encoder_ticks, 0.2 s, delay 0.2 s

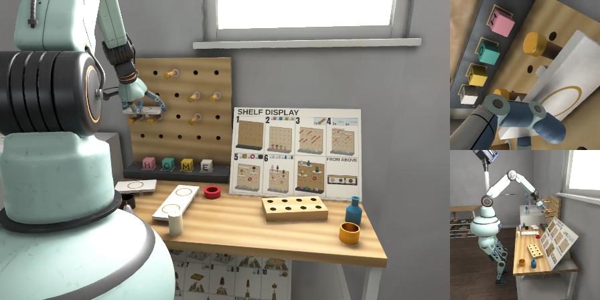R joints -17 38 88 -23 25 35, 636 157 240, 43 -2 -90, 90 0 43, 115, tips 0 27 104, 76 43 143, -72 40 145. Torso joints 301. Base. Camera -424 -311 502, 93 15 -33, 15 -99 -2
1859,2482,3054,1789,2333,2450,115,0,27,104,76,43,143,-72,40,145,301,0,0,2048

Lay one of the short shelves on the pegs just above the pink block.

1860,2510,3045,1757,2314,2479,100,0,27,104,71,42,145,-67,39,147,301,0,0,2048
